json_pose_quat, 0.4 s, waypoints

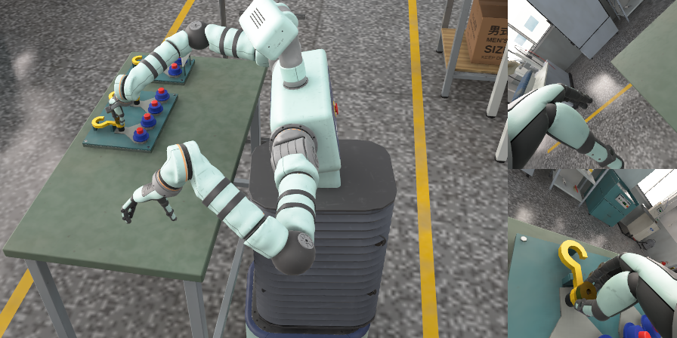R 651 -236 863, 1 0 -100, 63 -78 1, 21, tips 14 21 104, 18 55 105, 3 54 105. L 392 428 1088, 0 0 -100, -100 0 0, 81, tips 13 10 103, 18 -89 104, 3 -89 105. Base. Camera 100 1316 2022, 5 -75 -66, -100 -4 -2
{"right": {"position": [0.651, -0.236, 0.863], "rotation": [0.003, 0.943, 0.334, 0.004], "gripper": 0.021, "thumb": [0.014, 0.021, 0.104], "index": [0.018, 0.055, 0.105], "middle": [0.003, 0.054, 0.105]}, "left": {"position": [0.392, 0.428, 1.088], "rotation": [0.001, 0.707, -0.708, 0.000], "gripper": 0.081, "thumb": [0.013, 0.010, 0.103], "index": [0.018, -0.089, 0.104], "middle": [0.003, -0.089, 0.105]}, "base": [0.000, 0.000, 0.000]}

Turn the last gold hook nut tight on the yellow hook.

{"right": {"rotation": [0.004, 0.943, 0.334, 0.003], "gripper": 0.018, "thumb": [0.014, 0.020, 0.104], "index": [0.018, 0.056, 0.105], "middle": [0.003, 0.055, 0.105]}, "left": {"rotation": [0.001, 0.707, -0.707, -0.001]}, "base": [0.000, 0.000, -0.001]}
